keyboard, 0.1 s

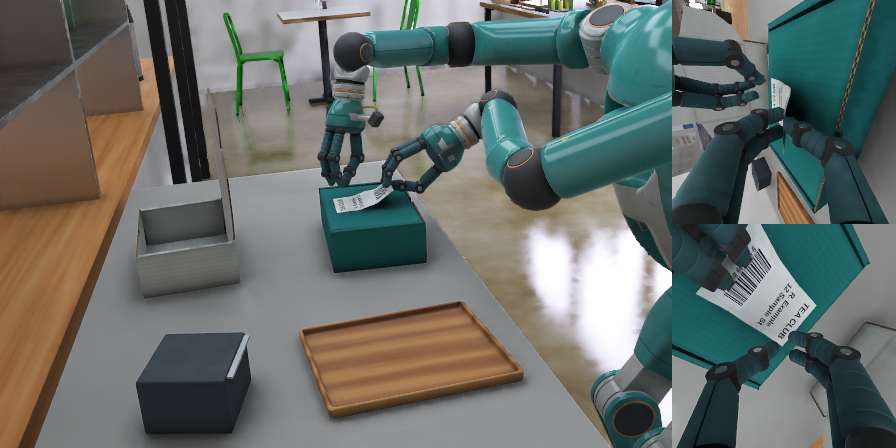R -24 428 1377, -17 96 -21, -61 -27 -74, 10, tips 0 -14 146, 12 13 147, -12 13 147. L 69 437 1356, -86 50 -8, 50 87 5, 0, tips 0 6 144, 12 -7 146, -12 -6 147. Base. Camera 550, -3 35 94, 100 8 0

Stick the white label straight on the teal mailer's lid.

R> d2 f7 s11
